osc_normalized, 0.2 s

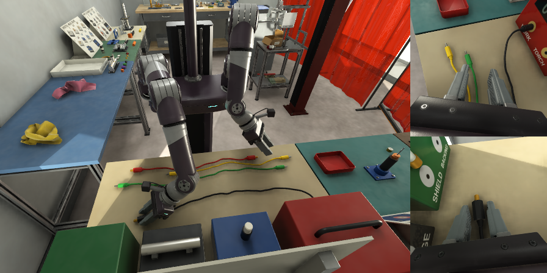R 557 -231 879, 11 -73 -68, -99 -16 1, 31. L 395 256 989, 32 60 -73, 89 -46 0, 36. Base. Camera 881 -59 1538, -73 9 -68, 13 99 0

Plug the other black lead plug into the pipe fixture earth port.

[0.002, 0.000, 0.001, -0.004, -0.002, -0.002, 0.99, 0.000, 0.000, 0.000, 0.000, 0.000, 0.000, 0.24, 0.000, 0.000, 0.000]
